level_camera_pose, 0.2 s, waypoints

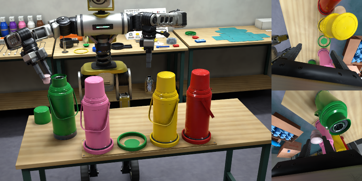R -438 598 1521, 43 88 -21, 42 1 91, 38. L 59 564 1593, 0 100 -1, -8 -1 -100, 97. Base. Camera 973, -1 41 91, 100 1 0
R390649630543588479542501591038 L515641648500600499492499400097 B500500500

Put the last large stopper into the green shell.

R396645640545588484533501594029
